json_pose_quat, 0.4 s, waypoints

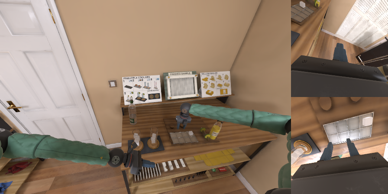R 651 -455 140, -1 1 -100, -15 -99 -1, 44. L 406 -123 192, -23 -91 -35, -94 12 31, 0. Base. Camera 151 -24 801, 83 -19 -52, -22 -97 0
{"right": {"position": [0.651, -0.455, 0.140], "rotation": [0.003, -0.997, 0.074, 0.003], "gripper": 0.044}, "left": {"position": [0.406, -0.123, 0.192], "rotation": [0.504, 0.605, -0.554, 0.271], "gripper": 0.000}, "base": [0.000, 0.000, 0.000]}

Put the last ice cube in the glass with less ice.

{"right": {"position": [0.655, -0.584, 0.072], "rotation": [0.002, -0.997, 0.075, 0.002]}}
